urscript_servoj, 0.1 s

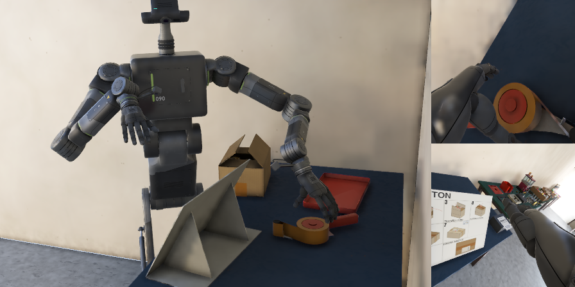R joints 46 31 -36 132 27 -100 51, 448 -118 1109, 24 13 -96, 97 7 25, 28, tips 56 104 74, 26 140 101, 4 153 102, -17 144 98, -40 121 88. L joints 43 55 -58 83 33 -58 63, 534 414 851, -1 0 -100, -89 -45 1, 96, tips 15 27 114, 21 -121 115, 4 -121 116, -13 -122 112, -28 -118 91. Torso joints 378. Base. Camera 2001 -124 1592, -94 14 -30, 16 99 -4
servoj([0.7970, 0.5446, -0.6323, 2.2974, 0.4716, -1.7407, 0.8953]) # right
rq_move(181) # right
set_thumb([0.056, 0.104, 0.074]) # right
set_index([0.026, 0.140, 0.101]) # right
set_middle([0.004, 0.153, 0.102]) # right
set_ring([-0.017, 0.144, 0.098]) # right
set_little([-0.040, 0.121, 0.088]) # right
servoj([0.7459, 0.9514, -1.0142, 1.4484, 0.5675, -1.0056, 1.1016]) # left
rq_move(0) # left
set_thumb([0.015, 0.027, 0.114]) # left
set_index([0.021, -0.121, 0.115]) # left
set_middle([0.004, -0.121, 0.116]) # left
set_ring([-0.013, -0.122, 0.112]) # left
set_little([-0.028, -0.118, 0.091]) # left
set_torso([0.378])
set_base([0.000, 0.000, 0.0000])

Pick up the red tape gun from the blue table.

servoj([0.8015, 0.5432, -0.6305, 2.2981, 0.4751, -1.7457, 0.8953]) # right
set_thumb([0.056, 0.104, 0.075]) # right
set_index([0.027, 0.143, 0.097]) # right
set_middle([0.005, 0.153, 0.102]) # right
set_ring([-0.018, 0.144, 0.098]) # right
set_little([-0.040, 0.123, 0.085]) # right
servoj([0.7297, 0.9098, -1.0619, 1.3655, 0.5246, -0.9287, 1.1427]) # left
set_thumb([0.015, 0.028, 0.114]) # left
set_ring([-0.013, -0.123, 0.111]) # left
set_little([-0.029, -0.119, 0.091]) # left
set_torso([0.377])
set_base([0.000, 0.000, 0.0001])
